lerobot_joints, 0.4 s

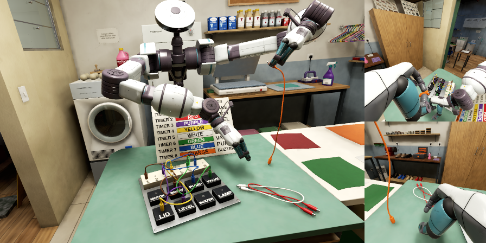R joints 102 19 -106 99 35 -49 116, 716 201 82, 0 50 -87, 100 -1 0, 17, tips 21 32 153, 23 84 155, 9 55 92. L joints 126 66 -94 92 130 -64 2, 699 300 443, -27 -48 -83, -87 50 -1, 0, tips 24 -43 133, 28 -69 136, 9 -56 78. Torso joints 512. Base. Camera 1442 -127 536, -93 8 -35, 11 99 -7
{"right_j1.pos": 102.1, "right_j2.pos": 19.2, "right_j3.pos": -106.4, "right_j4.pos": 98.8, "right_j5.pos": 35.1, "right_j6.pos": -49.0, "right_j7.pos": 116.4, "right_grip.pos": 15, "right_thumb_x.pos": 21.2, "right_thumb_y.pos": 31.7, "right_thumb_z.pos": 153.1, "right_index_x.pos": 22.9, "right_index_y.pos": 84.4, "right_index_z.pos": 154.9, "right_middle_x.pos": 8.9, "right_middle_y.pos": 54.6, "right_middle_z.pos": 92.3, "left_j1.pos": 125.6, "left_j2.pos": 66.3, "left_j3.pos": -94.3, "left_j4.pos": 91.5, "left_j5.pos": 129.8, "left_j6.pos": -64.3, "left_j7.pos": 2.5, "left_grip.pos": 0, "left_thumb_x.pos": 24.1, "left_thumb_y.pos": -43.0, "left_thumb_z.pos": 133.1, "left_index_x.pos": 28.1, "left_index_y.pos": -69.2, "left_index_z.pos": 136.0, "left_middle_x.pos": 8.5, "left_middle_y.pos": -55.6, "left_middle_z.pos": 78.2, "t1.pos": 511.9, "forward.pos": 0.0, "left.pos": 0.0, "turn_left.pos": 0.0}

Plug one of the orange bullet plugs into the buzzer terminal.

{"right_j1.pos": 102.0, "right_j2.pos": 19.2, "right_j3.pos": -106.4, "right_j4.pos": 98.8, "right_j5.pos": 34.9, "right_j6.pos": -49.1, "right_j7.pos": 116.5, "right_grip.pos": 15, "right_thumb_x.pos": 21.4, "right_thumb_y.pos": 32.0, "right_thumb_z.pos": 153.1, "right_index_x.pos": 22.8, "right_index_y.pos": 84.9, "right_index_z.pos": 154.2, "right_middle_x.pos": 8.9, "right_middle_y.pos": 54.6, "right_middle_z.pos": 92.4, "left_j1.pos": 125.5, "left_j2.pos": 66.3, "left_j3.pos": -94.3, "left_j4.pos": 91.6, "left_j5.pos": 129.7, "left_j6.pos": -64.2, "left_j7.pos": 2.5, "left_grip.pos": 0, "left_thumb_x.pos": 25.1, "left_thumb_y.pos": -50.5, "left_thumb_z.pos": 130.1, "left_index_x.pos": 29.2, "left_index_y.pos": -61.2, "left_index_z.pos": 131.7, "left_middle_x.pos": 8.5, "left_middle_y.pos": -55.6, "left_middle_z.pos": 78.1, "t1.pos": 512.0, "forward.pos": 0.1, "left.pos": 0.0, "turn_left.pos": 0.0}
